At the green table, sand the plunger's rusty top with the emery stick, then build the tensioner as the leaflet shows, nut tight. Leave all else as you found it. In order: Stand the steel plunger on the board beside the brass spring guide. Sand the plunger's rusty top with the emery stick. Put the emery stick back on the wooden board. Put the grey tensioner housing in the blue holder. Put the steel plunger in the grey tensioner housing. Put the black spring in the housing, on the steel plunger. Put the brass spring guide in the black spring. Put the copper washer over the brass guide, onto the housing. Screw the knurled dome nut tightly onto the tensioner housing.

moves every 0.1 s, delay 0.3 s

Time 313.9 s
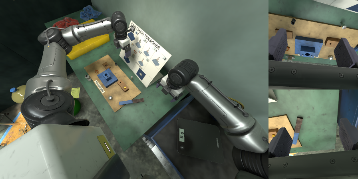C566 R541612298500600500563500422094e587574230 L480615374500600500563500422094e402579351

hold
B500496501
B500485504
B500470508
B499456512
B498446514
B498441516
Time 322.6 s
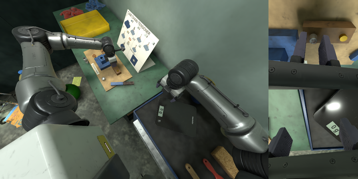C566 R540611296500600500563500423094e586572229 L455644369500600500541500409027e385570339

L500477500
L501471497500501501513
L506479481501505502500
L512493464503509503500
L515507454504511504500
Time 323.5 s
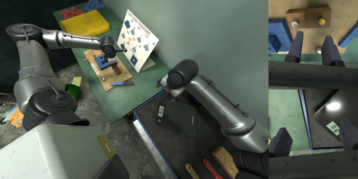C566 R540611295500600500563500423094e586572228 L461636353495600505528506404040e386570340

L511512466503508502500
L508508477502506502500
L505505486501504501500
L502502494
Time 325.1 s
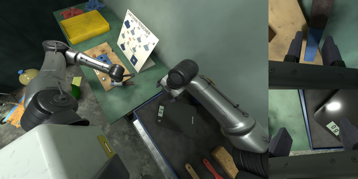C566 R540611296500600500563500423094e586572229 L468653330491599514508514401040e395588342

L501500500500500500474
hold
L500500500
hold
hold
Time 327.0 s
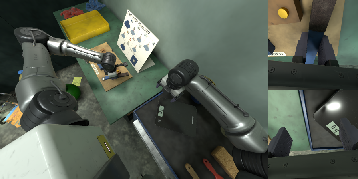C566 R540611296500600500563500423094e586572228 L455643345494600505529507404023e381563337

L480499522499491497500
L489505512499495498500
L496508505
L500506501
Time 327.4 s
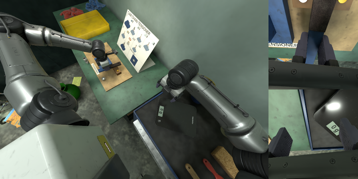C566 R540611296500600500563500423094e586572229 L442639358499600501546501411023e376553332

hold
hold
L500502499
L500504499
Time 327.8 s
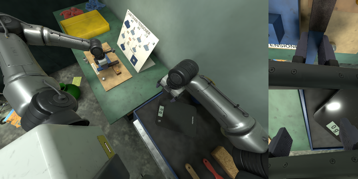C566 R540611295500600500563500423094e586572228 L440642360500600500549500413023e376553332

L500506499
L501505501
L508503505
L514503507
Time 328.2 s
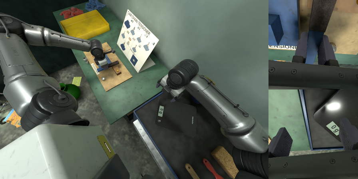C566 R540611295500600500563500423094e586572229 L440643360500600500549500413023e376554332

L504503501
L488503492
L478503487
L479502488
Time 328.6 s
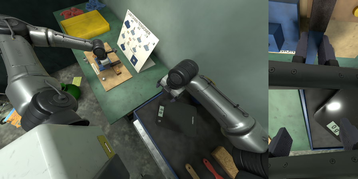C566 R540611296500600500563500423094e586572228 L444643362501600501549500413023e378557334

L495502496
L511502505
L520502510
L519502509
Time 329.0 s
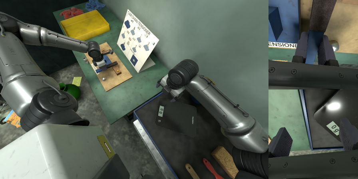C566 R540611296500600500563500423094e586572228 L437643359501600501549500413023e375551331

L505502501
L488503492
L478502488
L479502488
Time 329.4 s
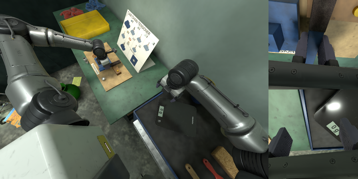C566 R540611296500600500563500423094e586572228 L443643362501600501549500413023e378556334

L495502496
L512502506
L520502511
L519502509
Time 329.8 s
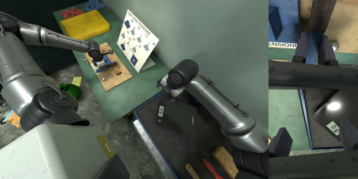C566 R540611296500600500563500423094e586572229 L437643359501600501549500413023e376551331

L504502501
L488502492
L479502487
L479502488
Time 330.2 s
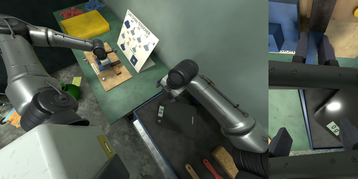C566 R540611296500600500563500423094e586572228 L443643362501600501549500413023e378556334

L495502497
L512502506
L520502510
L519502509
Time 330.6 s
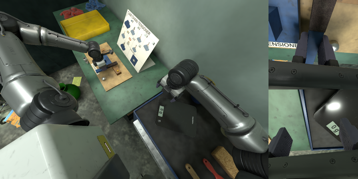C566 R540611296500600500563500423094e586572229 L437643359501600501549500413023e376550331

L504502501
L488502492
L479502488
L479502489
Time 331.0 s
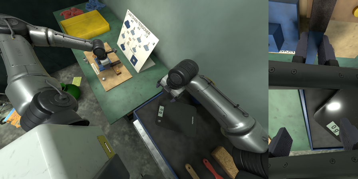C566 R540611296500600500563500423094e586572228 L443643362501600501549500413023e378556334

L495502497
L510501504
L511501505
L505502502
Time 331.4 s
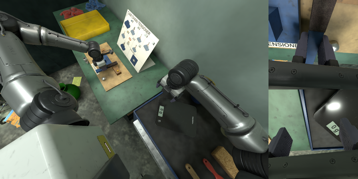C566 R540611296500600500563500423094e586572229 L437643359501600501549500413023e376550331

hold
hold
hold
hold
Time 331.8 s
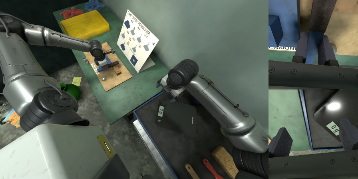C566 R540611296500600500563500423094e586572228 L440643360501600501549500413023e377553332

L500498499
L501493498
L505485495500502500500
L510482490500505500500
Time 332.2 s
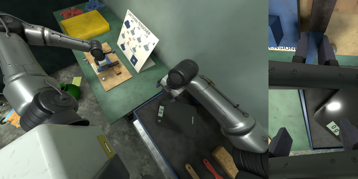C566 R540611296500600500563500423094e586572228 L440643360501600501549500413023e377553332

L520491481500510500500
L529505471499514500500
L533512466500517500500
L534514465500517500500
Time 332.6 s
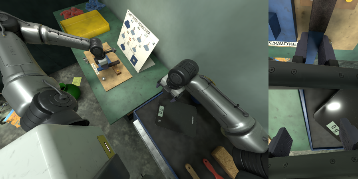C566 R540611296500600500563500423094e586572229 L445638356500600500542500409023e377552332

L532515467500517500500
L529517471500515500500
L519521481500509500500
L508524492499504500500
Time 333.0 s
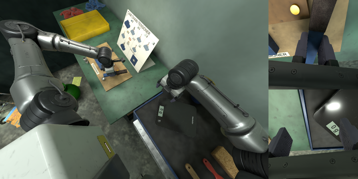C566 R540611296500600500563500423094e586572229 L459643341500600500518500402023e383567338

L501519498
L500512500
L500505501
hold
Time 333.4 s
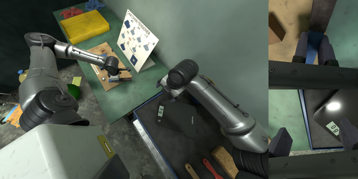C566 R540611296500600500563500423094e586572229 L464652336500600499509499400023e388578341

hold
hold
L500500500501500500512
hold
L500500499500500500500
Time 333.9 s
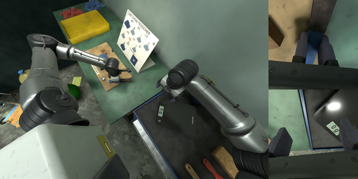C566 R540611296500600500563500423094e586572229 L464654336500600499509499400023e388579340

hold
hold
hold
hold
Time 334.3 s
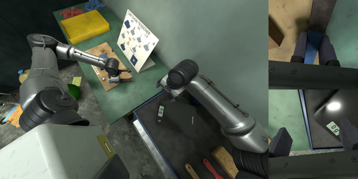C566 R540611296500600500563500423094e586572229 L464654336500600500509500400035e388579340

hold
L500496501
L500490501
L499480501
L495474503500500500503
L482479513500498500500
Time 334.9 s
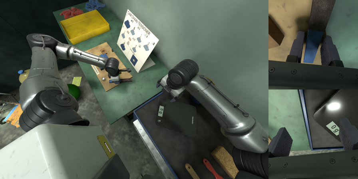C566 R540611295500600500563500423094e586572229 L464652336500600500509500400035e388578340

L467487522500497500500
L459493528500496500500e479456484
L457496529500496500500e480461482
L458497529500495500500e485466483
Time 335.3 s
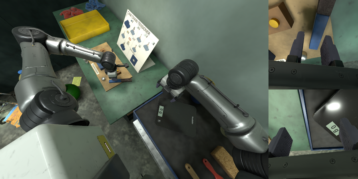C566 R540611296500600500563500423094e586572229 L457643341500600500511500401035e382564337

L457497529500495500500
L457497529500496500500
L456496530500496500500
L457497529500496500500
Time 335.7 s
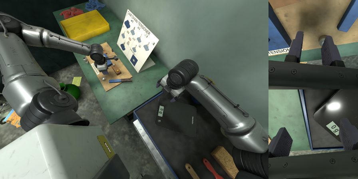C566 R540611295500600500563500423094e586572228 L438642354500600500518500402038e375549330

L457497529500496500500
L458497529500496501500
L458497529500496501500
L458497529501496500500
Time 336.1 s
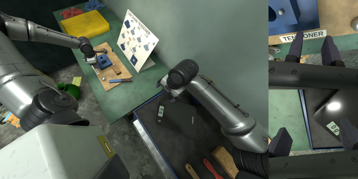C566 R540610295500600500563500423094e586572228 L419640366500600499524499403038e372541325

L459497528501496500500
L465497524500496500500
L473498519500497500500
L481499513500498501500
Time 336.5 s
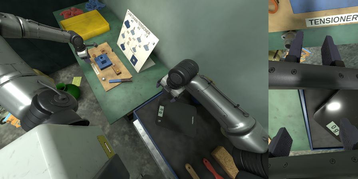C566 R540610295500600500563500423094e586572228 L401639379500600500530500405038e371540323

L488499508500499501500
L495500503
hold
hold
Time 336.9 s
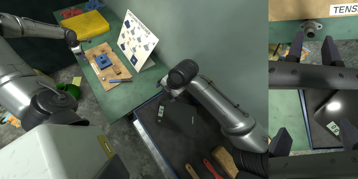C566 R540610296500600500563500423094e586572228 L392638385500600499533500406038e371542324

L500500500
hold
L500503500
L500507500
L500513500
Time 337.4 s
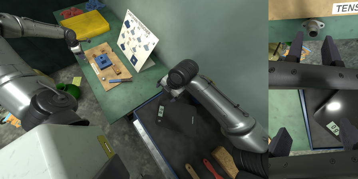C566 R540610296500600500563500423094e586572229 L392638385500600500533500406038e371542324

L500515500
L501514500
L500510500
hold
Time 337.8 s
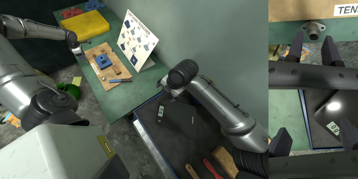C566 R540610296500600500563500423094e586572229 L392643385500600500533500406038e371545325

hold
L500500501500500500477
hold
hold
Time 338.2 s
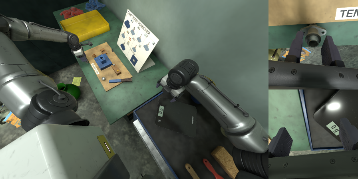C566 R540610296500600500563500423094e586572229 L392645385500600500533500406038e372546326

hold
hold
hold
hold
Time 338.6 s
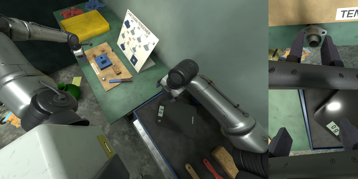C566 R540610296500600500563500423094e586572229 L392645385500600500533500406026e372546326

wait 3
L500495500
L501489500
L506481499500499500500
L514475499
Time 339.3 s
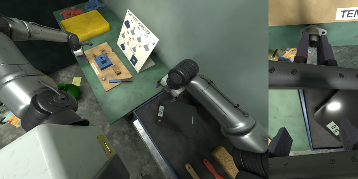C566 R540610295500600500563500423094e586572229 L392645385500600500533500406020e372546326

L527473498500499499500
L538475497500498499500
L545476496500497500500
L547476496
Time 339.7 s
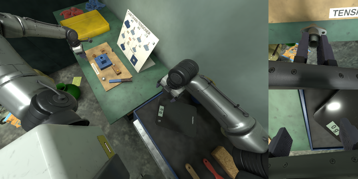C566 R540610296500600500563500423094e586572229 L398635385500600500534500406020e371541324

L546477496500498500500
L544480496500498500500
L537491497500498499500
L528503498
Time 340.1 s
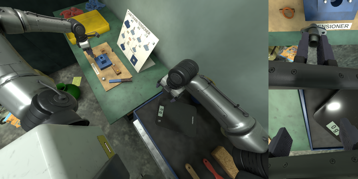C566 R540610296500600500563500423094e586572229 L417625383500600500538500407020e373541326

L516510498500499500500
L505510499
L500506500
hold
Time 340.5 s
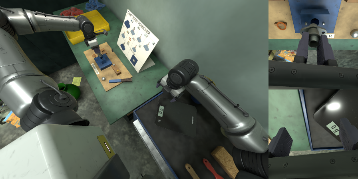C566 R540610295500600500563500423094e586572229 L430624382500600500540500408020e375546330

hold
hold
L500502500
L500505501500501500500
L500506500
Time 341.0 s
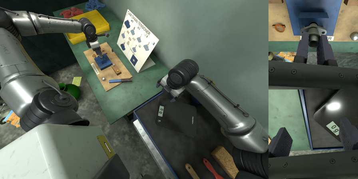C566 R540610296500600500563500423094e586572229 L430626382500600500540500408020e376547330

L500506500
L500507500
L500507500
L500506500
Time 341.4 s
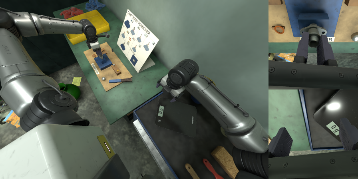C566 R540610295500600500563500423094e586572229 L430628382500600500539500408020e376548331

L500505500
L500503500
hold
hold
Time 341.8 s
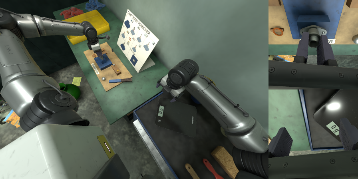C566 R540610296500600500563500423094e586572229 L430631382500600500539500408020e376549331

L500501500500500500512
hold
hold
hold
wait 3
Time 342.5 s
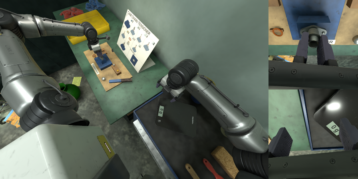C566 R540610296500600500563500423094e586572229 L430631382500600500539500408029e377549331

hold
L500494500
L500487500
L501476500
L504472498
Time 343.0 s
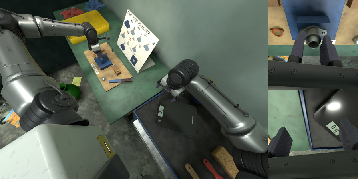C566 R540610295500600500563500423094e586572229 L430630382500600500539500408032e376549331

L518488491
L533511483500499500500
L541527478
L540532479499499499500
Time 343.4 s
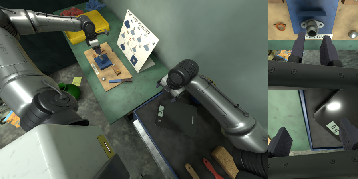C566 R540610296500600500563500423094e586572229 L433622381500600500539500408032e376546330

L534529482
L528524485500499500500
L520517489
L512510493
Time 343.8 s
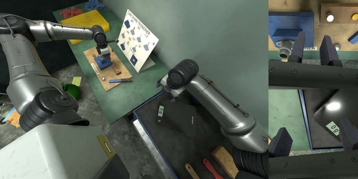C566 R540610296500600500563500423094e586572229 L449634372500600499540499409032e381560337

L505504498
L501501500
hold
hold
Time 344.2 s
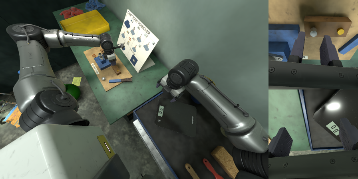C566 R540610296500600500563500423094e586572229 L455639369500600500541500409032e384567339

L499503500
L499507500
L500512500
L500515499
L500513499
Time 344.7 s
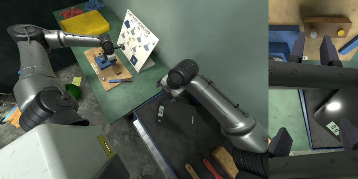C566 R540610296500600500563500423094e586572229 L455640369500600500541500409032e384568339

L500509500
hold
hold
L500500500500500500479
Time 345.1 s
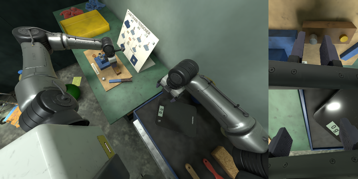C566 R540610296500600500563500423094e586572229 L455646369500600500541500409032e385570339

hold
hold
hold
hold
hold
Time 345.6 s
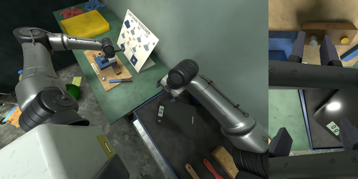C566 R540610296500600500563500423094e586572229 L455646369500600500541500409025e385571339

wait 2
L500495500
L500490500
L500480500
L499472501
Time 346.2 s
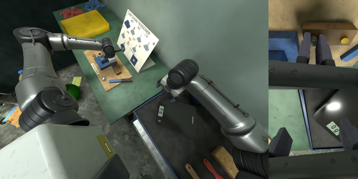C566 R540610296500600500563500423094e586572229 L455646369500600500541500409014e385570339

L495463503
L489459506
L476464512
L465473518e485467485
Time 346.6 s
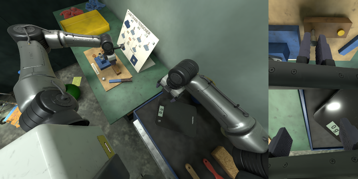C566 R540610296500600500563500423094e586572229 L455636369500600500541500409014e383564338

L460478521e485470483
L461480521
L467487518
L474493514
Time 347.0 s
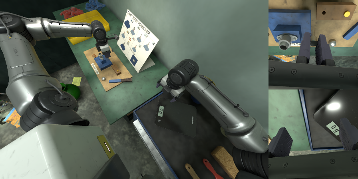C566 R540610296500600500563500423094e586572228 L444622375500600500541500409014e377550332

L484502508
L494507503
hold
L500502500
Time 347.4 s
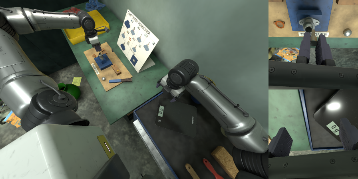C566 R540610296500600500563500423094e586572228 L430617382500600499541499409014e374545328

hold
hold
L500505500
L501510500
L501515500
